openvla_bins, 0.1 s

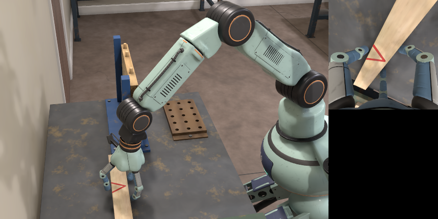R -119 226 1194, -16 84 52, 97 4 24, 77, tips 0 -46 146, 40 23 147, -41 23 146. Base. Camera 876, 1 -83 -56

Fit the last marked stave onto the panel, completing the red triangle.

128 128 128 128 128 128 100 128 130 128 126 127 128 129 127 128 128 128 128
